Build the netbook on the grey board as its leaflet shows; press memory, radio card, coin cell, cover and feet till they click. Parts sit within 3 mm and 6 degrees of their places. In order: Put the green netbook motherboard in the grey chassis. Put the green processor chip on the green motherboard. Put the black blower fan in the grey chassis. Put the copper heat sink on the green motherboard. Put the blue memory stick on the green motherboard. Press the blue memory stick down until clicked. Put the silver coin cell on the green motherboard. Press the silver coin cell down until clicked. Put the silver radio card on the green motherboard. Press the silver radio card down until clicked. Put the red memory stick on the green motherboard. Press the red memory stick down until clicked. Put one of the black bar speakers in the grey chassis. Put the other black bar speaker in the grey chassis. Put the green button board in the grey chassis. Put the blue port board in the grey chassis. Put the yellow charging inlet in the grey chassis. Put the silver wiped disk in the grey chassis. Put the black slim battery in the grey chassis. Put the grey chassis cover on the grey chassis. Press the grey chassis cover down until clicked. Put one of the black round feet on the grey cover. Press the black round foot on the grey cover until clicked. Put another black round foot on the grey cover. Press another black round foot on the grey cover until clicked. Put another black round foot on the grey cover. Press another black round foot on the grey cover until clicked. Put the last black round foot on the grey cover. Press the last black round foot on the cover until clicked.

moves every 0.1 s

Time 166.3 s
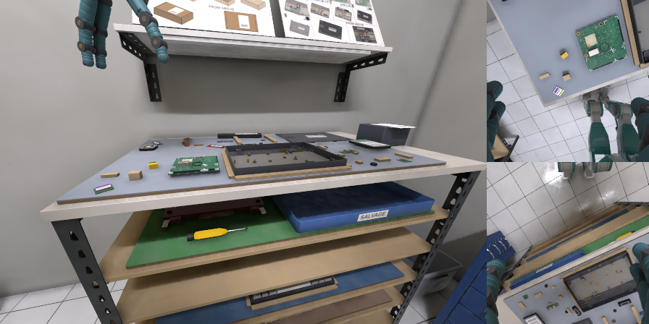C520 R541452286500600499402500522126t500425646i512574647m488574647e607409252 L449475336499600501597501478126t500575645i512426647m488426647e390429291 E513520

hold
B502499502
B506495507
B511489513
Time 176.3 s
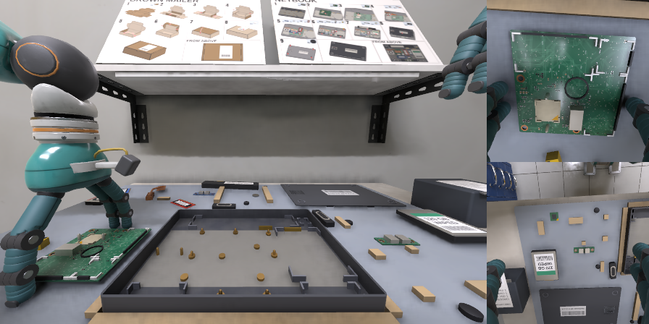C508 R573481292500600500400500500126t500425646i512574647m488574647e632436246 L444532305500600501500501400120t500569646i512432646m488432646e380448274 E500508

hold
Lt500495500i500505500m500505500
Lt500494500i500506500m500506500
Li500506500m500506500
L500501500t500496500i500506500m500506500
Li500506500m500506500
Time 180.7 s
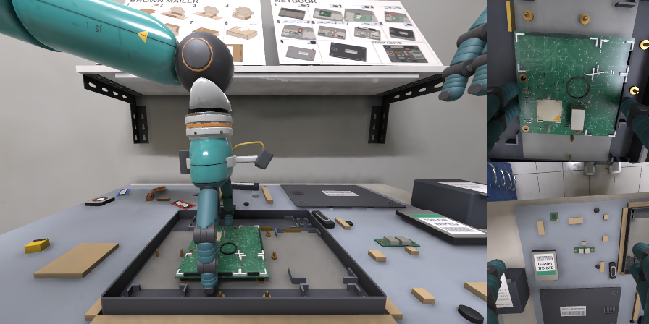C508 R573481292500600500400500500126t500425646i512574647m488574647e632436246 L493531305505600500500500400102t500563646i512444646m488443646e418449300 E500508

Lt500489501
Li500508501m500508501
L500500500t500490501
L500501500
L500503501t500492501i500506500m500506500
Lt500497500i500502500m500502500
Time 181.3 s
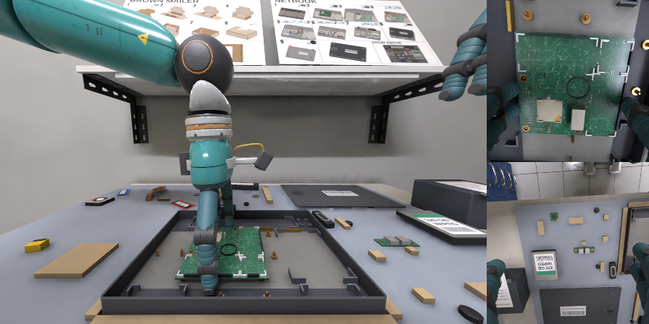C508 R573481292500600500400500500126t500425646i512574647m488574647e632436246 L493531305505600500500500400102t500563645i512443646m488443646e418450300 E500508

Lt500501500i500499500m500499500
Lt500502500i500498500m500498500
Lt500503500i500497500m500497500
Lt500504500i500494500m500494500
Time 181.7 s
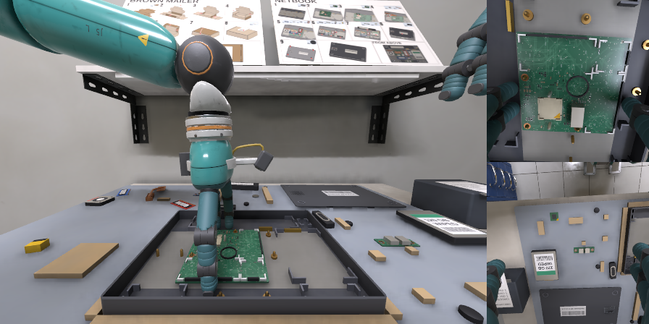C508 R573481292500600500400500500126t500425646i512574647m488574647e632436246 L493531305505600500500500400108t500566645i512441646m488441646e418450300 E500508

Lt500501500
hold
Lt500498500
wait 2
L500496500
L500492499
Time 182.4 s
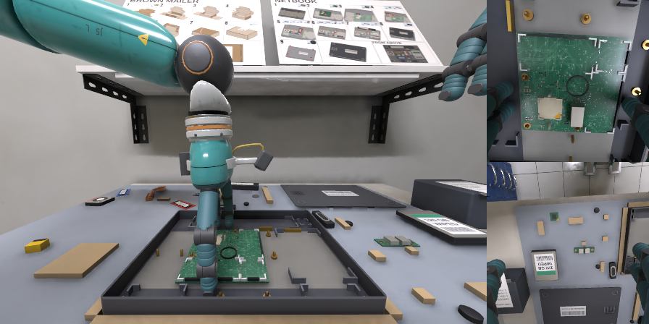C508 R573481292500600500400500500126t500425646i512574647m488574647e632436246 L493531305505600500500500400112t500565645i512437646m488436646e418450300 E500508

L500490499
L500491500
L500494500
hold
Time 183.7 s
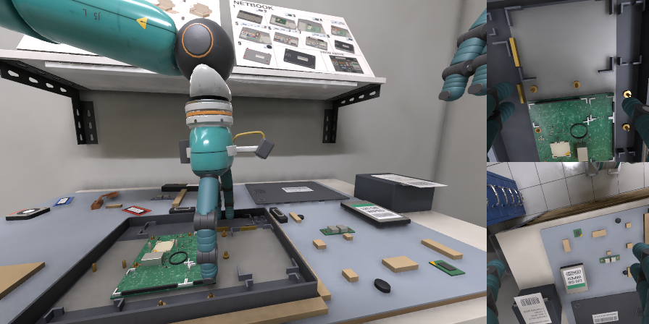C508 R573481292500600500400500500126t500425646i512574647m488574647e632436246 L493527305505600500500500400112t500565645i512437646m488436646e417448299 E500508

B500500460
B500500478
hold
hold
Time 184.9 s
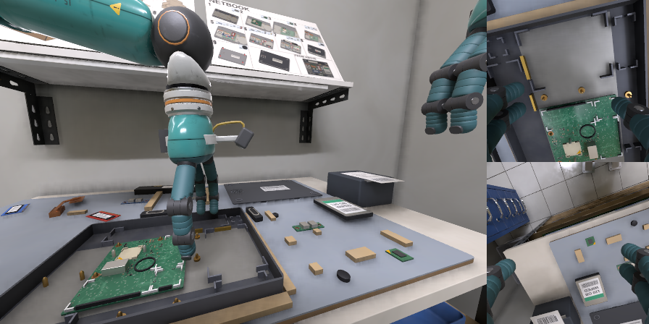C508 R570492294500600500400500503106t500437646i512561647m488561647e631437250 L483523306505600501500501400086t500553645i512449646m488450646e408446295 E500508

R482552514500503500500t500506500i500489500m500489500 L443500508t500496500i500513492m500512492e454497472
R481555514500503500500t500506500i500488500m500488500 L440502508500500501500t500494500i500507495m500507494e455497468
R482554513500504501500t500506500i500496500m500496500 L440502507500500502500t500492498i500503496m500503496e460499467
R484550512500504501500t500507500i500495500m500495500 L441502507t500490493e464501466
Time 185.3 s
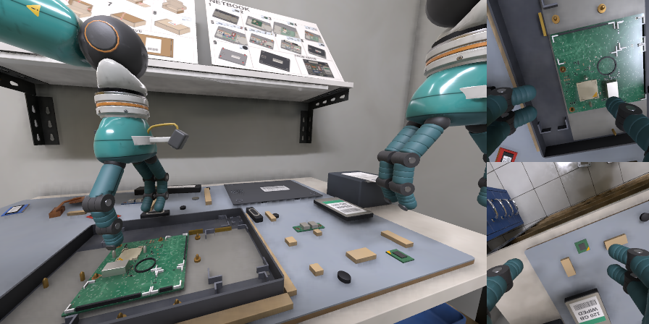C508 R562515300500600499400500508086t500445646i512549647m488549647e626442263 L458524310503600501500501400068t500547645i512461640m488462640e389445282 E500508

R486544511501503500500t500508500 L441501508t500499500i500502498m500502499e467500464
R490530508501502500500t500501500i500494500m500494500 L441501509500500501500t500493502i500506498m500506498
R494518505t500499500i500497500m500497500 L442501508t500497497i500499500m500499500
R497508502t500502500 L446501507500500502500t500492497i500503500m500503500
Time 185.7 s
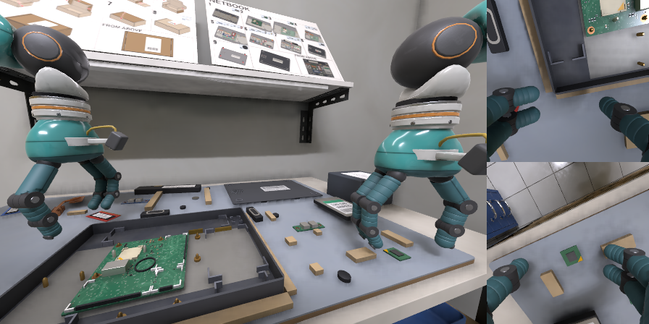C508 R558529303500600499401500511078t500449646i512544647m488544647e622447272 L433525313502600501500501400057t500539643i512465638m488465638e376446266 E500508

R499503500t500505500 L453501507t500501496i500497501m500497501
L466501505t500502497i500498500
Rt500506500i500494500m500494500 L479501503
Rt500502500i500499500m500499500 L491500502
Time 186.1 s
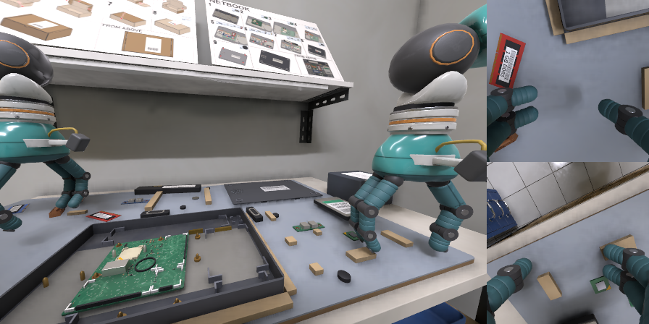C508 R557530303500600499401500511072t500455646i512543647m488543647e622447273 L417525315500600501500501400059t500539638i512463639m488463639e371446258 E500508

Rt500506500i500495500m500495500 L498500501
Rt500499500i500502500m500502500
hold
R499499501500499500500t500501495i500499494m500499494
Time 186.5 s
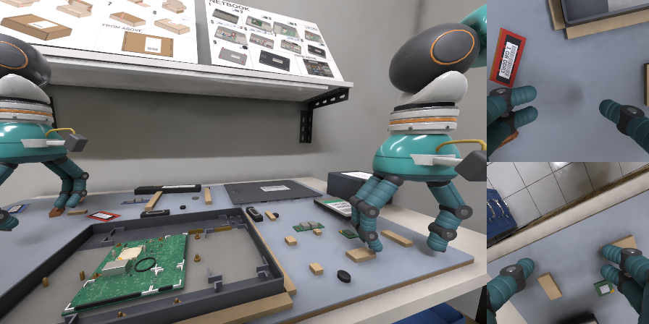C508 R557530303500600499401500511069t500456646i512542647m488542647e622447273 L416525316500600501500501400060t500540638i512462639m488463639e371446258 E500508

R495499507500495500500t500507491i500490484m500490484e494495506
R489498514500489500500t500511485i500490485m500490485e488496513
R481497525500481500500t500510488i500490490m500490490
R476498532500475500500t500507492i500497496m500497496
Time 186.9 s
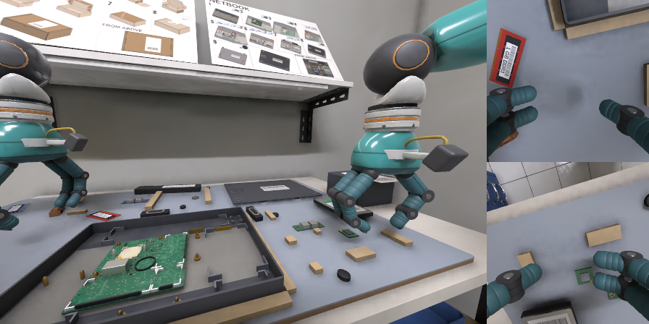C508 R551529311500600499401500490045t500468631i512530631m488530631e617446278 L417525316500600501500501400060t500540638i512462639m488463639e371446258 E500508

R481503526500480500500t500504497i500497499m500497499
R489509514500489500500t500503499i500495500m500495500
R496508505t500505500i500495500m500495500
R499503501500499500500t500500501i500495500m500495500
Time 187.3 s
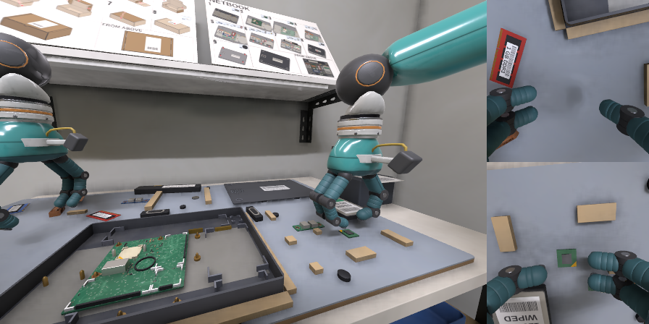C508 R547532317500600499403500475035t500473629i512525631m488525631e611449285 L416525316500600501500501400060t500540638i512462639m488463639e371446258 E500508

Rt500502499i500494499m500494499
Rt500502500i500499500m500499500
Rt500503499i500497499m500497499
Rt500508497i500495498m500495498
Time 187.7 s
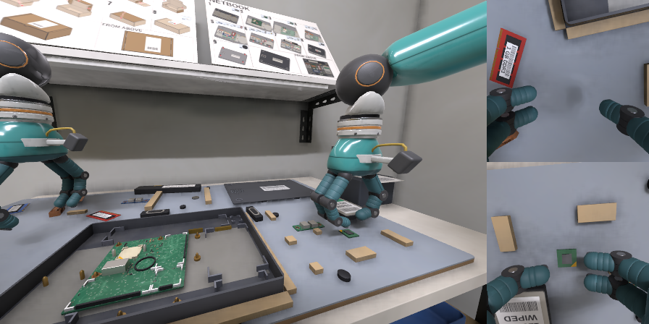C508 R547532317500600499403500475029t500475629i512522630m488522630e611449285 L416525316500600501500501400060t500540638i512462639m488463639e371446258 E500508

Rt500501500i500501500m500501500
Rt500499501i500503501m500503501
hold
hold
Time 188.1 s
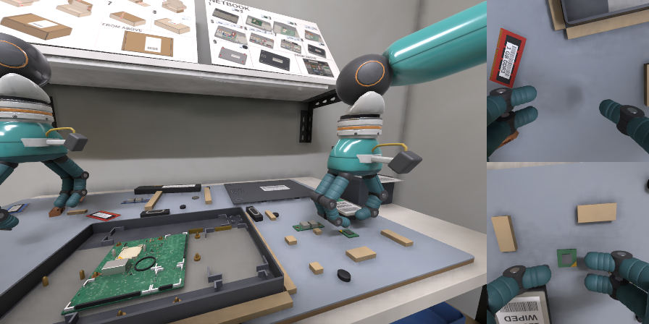C508 R547532317500600499403500475030t500476629i512523630m488523630e611449284 L416525316500600501500501400060t500540638i512462639m488463639e371446258 E500508

R501507500
R501513500501500501500
R501515500
R500513500
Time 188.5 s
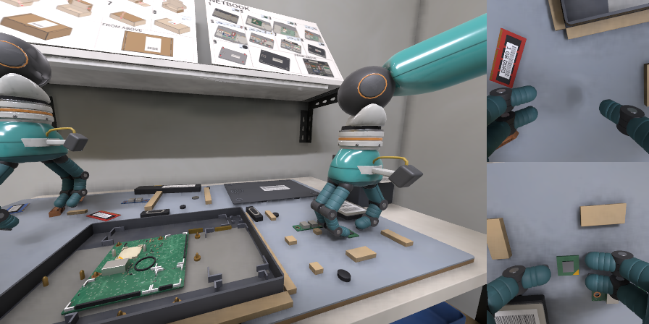C508 R547536316499600500403499475031t500476629i512523631m488523631e611451285 L416525316500600501500501400060t500540638i512462639m488463639e371446258 E500508

R500508500
hold
Rt500505500i500496500m500496500
Rt500506500m500495500
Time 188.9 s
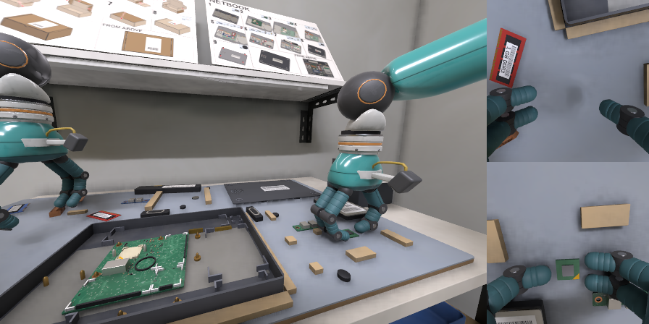C508 R547537317499600500403499475027t500478629i512522630m488522630e611452285 L416525316500600501500501400060t500540638i512462639m488463639e371446258 E500508

Ri500495500
Ri500496500m500495500
Rt500502500i500496500m500495500
Ri500496500
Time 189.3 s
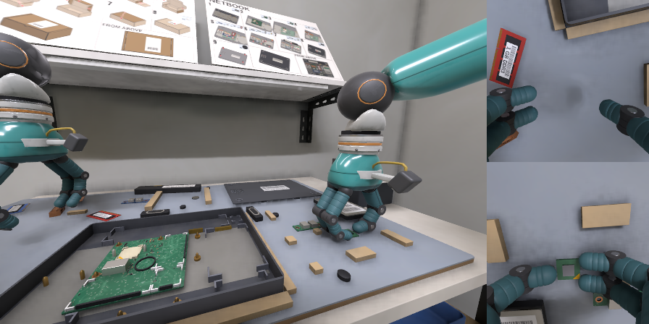C508 R547538317499600500403499475018t500481629i512517630m488516630e611452285 L416525316500600501500501400060t500540638i512462639m488463639e371446258 E500508

Rt500503500
Rt500499500i500500501m500500501
Rt500501499i500499499m500498499
Rt500503499i500497499m500497499
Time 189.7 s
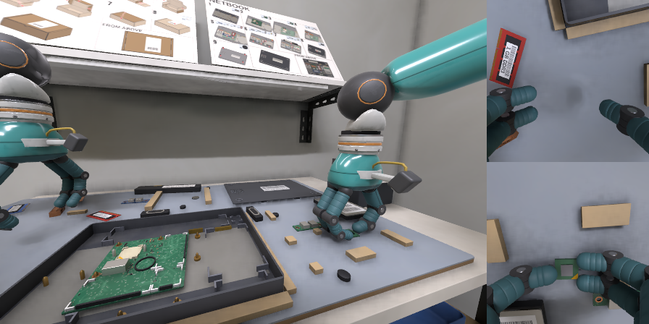C508 R547538317499600500403499475017t500482629i512516630m488515630e611452285 L416525316500600501500501400060t500540638i512462639m488463639e371446258 E500508

Rt500505498i500496498m500496498
R500498500i500496499
R500494500m500495499
R499487500
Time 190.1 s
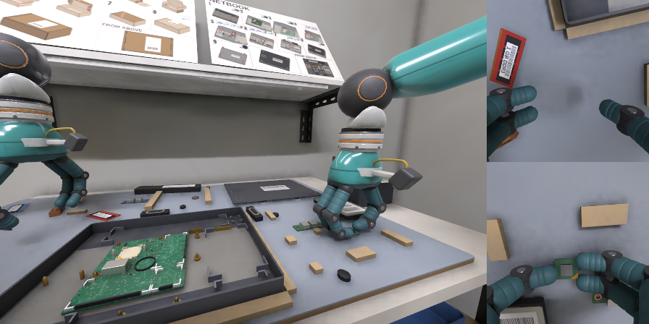C508 R547536316499600500403499475016t500482629i512515630m488515631e611451285 L416525316500600501500501400060t500540638i512462639m488463639e371446258 E500508

R500482500t500505498
R500482500
R500487500
R500493500
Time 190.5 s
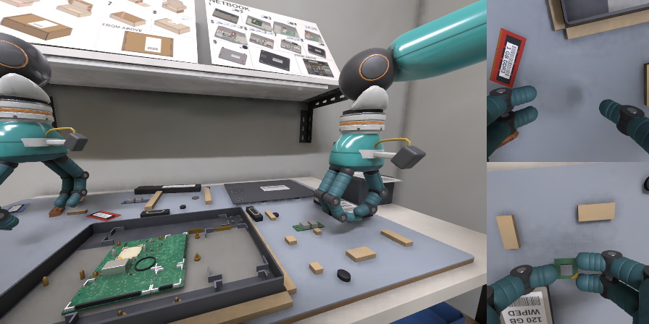C508 R547529317499600500403499475016t500482630i512515630m488515631e612449283 L416525316500600501500501400060t500540638i512462639m488463639e371446258 E500508

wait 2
R500500500
R499500500i500497499
R492500499500496500500t500504498i500498499m500496498e493497504
R482500497500490500500t500503498m500497498
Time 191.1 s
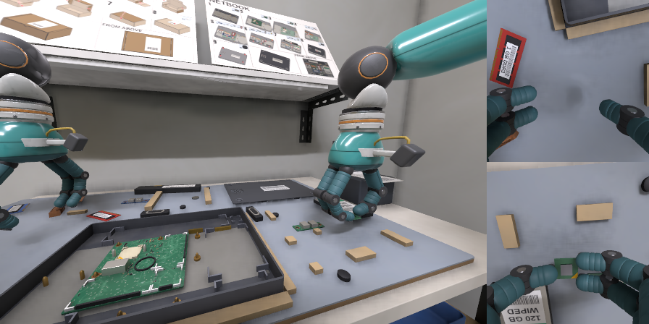C508 R546529316499600500404499473016t500482630i512515630m488515631e611448284 L416525316500600501500501400060t500540638i512462639m488463639e371446258 E500508

R465500494500482500500
R450500492500474500500i500499500
R440499491500468500500t500502499e453503529
R435499489500466500500m500498499e445501528
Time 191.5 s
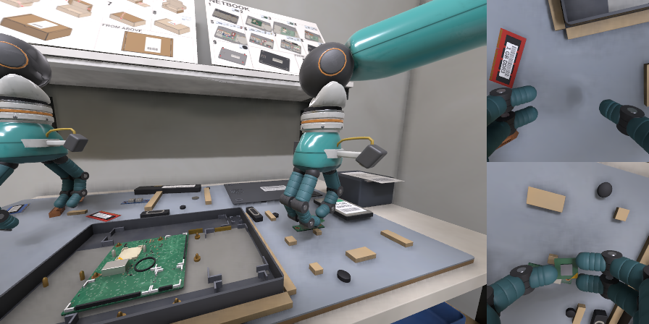C508 R527529313499600499419499441016t500482629i512515631m488515631e597449294 L416525316500600501500501400060t500540638i512462639m488463639e371446258 E500508

R435500488500466500500e443503524
R434500488500465500500e440506520
R435500489500465500500e439508515
R434499489500465501500e439508510
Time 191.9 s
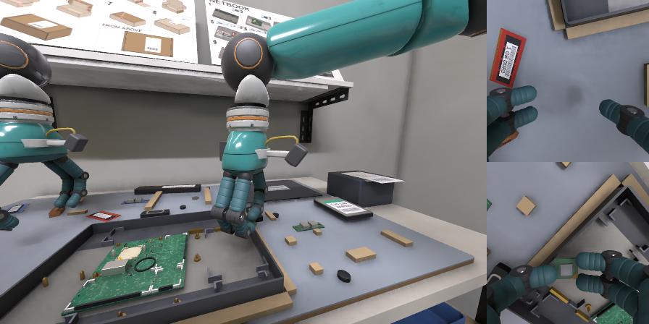C508 R499529308500600499459499409016t500482629i512515631m488515631e571451303 L416525316500600501500501400060t500540638i512462639m488463639e371446258 E500508

R435499489500465501500e439507504 Le501498500
R435500488500465501500e438507499
R439500489501467501500
R446504490501471500500
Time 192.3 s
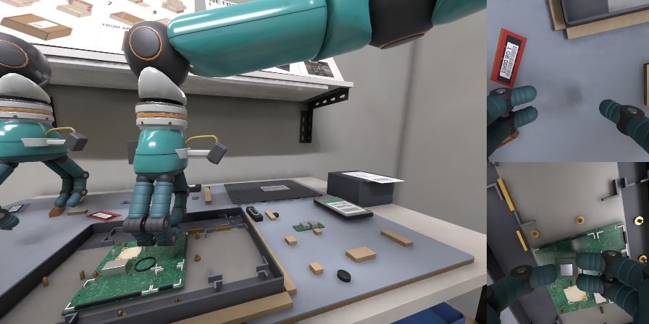C508 R471529303500600499509499400016t500482629i512515631m488515631e545454303 L416525316500600501500501400060t500540638i512462639m488462639e371446258 E500508

R463507494500480501500
R481511497500490501500
R494508500
hold
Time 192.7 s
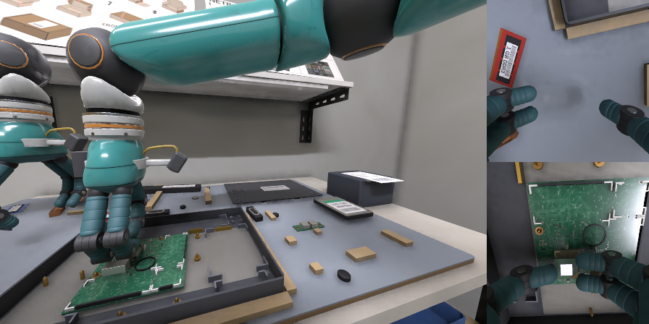C508 R460532301500600499529499404016t500482629i512515631m488515631e534458301 L416525316500600501500501400060t500540638i512462639m488462639e371446258 E500508

R501500500500500500500
R501500500
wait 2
R500502500
R501504500501499500500
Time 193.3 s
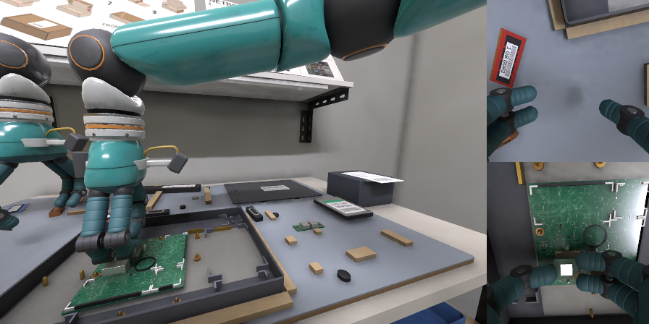C508 R460533301500600499529499404016t500482629i512515631m488515631e534459301 L416525316500600501500501400060t500540638i512462639m488462639e371446258 E500508

hold
hold
hold
Rt500501500m500499500
Rt500499500i500499500m500499500
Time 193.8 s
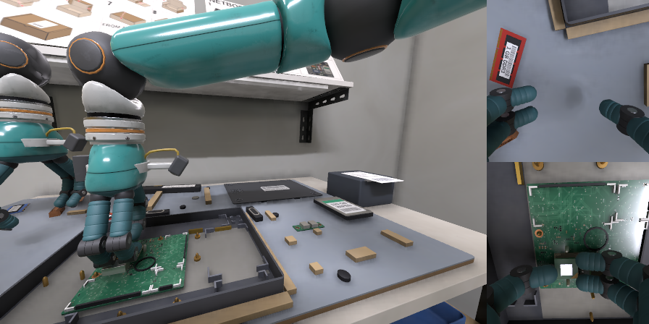C508 R461533301500600500529500404016t500482630i512515631m488515631e535459301 L416525316500600501500501400060t500540638i512462639m488462639e371446258 E500508

Rt500498500i500502500m500502500
Rt500497500i500504500m500503500
Rt500497500i500506500m500506500
Ri500504500
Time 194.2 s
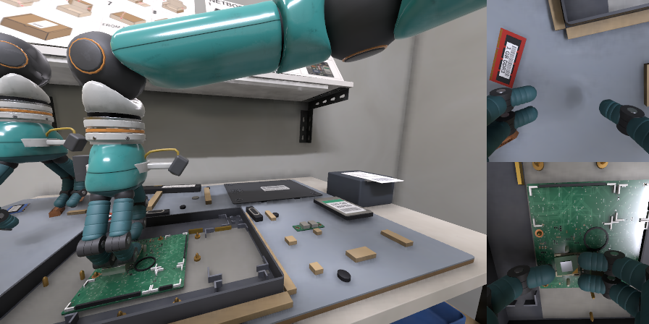C508 R461533301500600500529500404022t500479630i512518631m488517631e535459301 L416525316500600501500501400060t500540638i512462639m488462639e371446258 E500508

hold
hold
R500498500
R500493500m500501500
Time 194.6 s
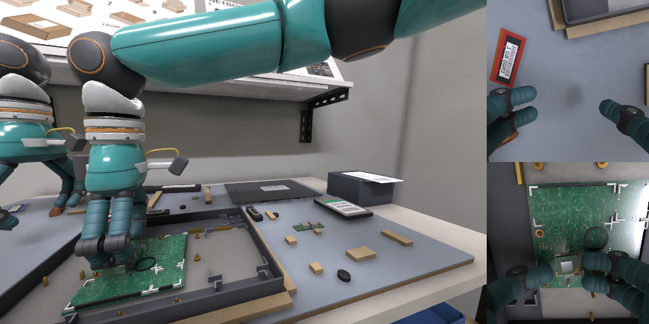C508 R461533301500600500529500404025t500478630i512520631m488520631e535459301 L416525316500600501500501400060t500540638i512462639m488462639e371446258 E500508

R500489500
R500487499
R500490499
hold
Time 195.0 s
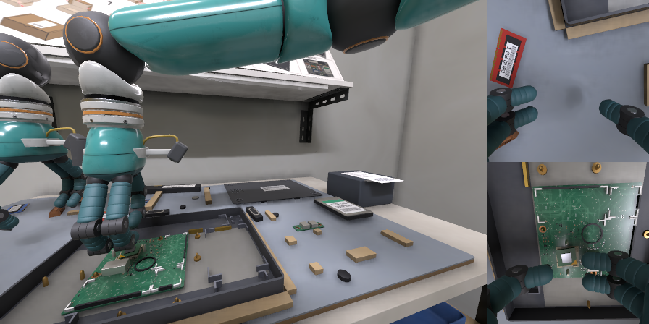C508 R461528301500600500529500404025t500478630i512520631m488521631e535456301 L416525316500600501500501400060t500540638i512462639m488462639e371446258 E500508

hold
hold
R501499495495501499500t500492500i500509500m500508500
R503499490491501497500t500487504i500517507m500516507e498501499
